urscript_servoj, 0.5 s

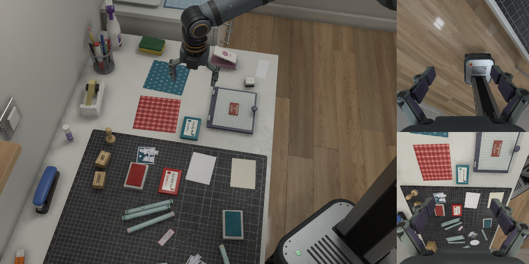R joints -12 69 74 72 -73 -61, 366 -606 254, 0 0 -100, -71 71 0, 106. L joints 21 0 78 0 -99 0, 532 215 226, 0 0 -100, 0 -100 0, 106. Torso joints 938. Camera 871 55 1192, -36 -44 -82, -81 59 4
servoj([-0.2043, 1.1963, 1.2871, 1.2638, -1.2687, -1.0637]) # right
rq_move(0) # right
servoj([0.3746, 0.0004, 1.3538, 0.0000, -1.7277, 0.0003]) # left
rq_move(0) # left
set_torso([0.938])

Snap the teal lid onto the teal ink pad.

servoj([-0.1885, 1.1734, 1.2763, 1.2404, -1.2741, -1.0710]) # right
servoj([0.3727, -0.0003, 1.3393, -0.0008, -1.7117, 0.0005]) # left
set_torso([0.890])
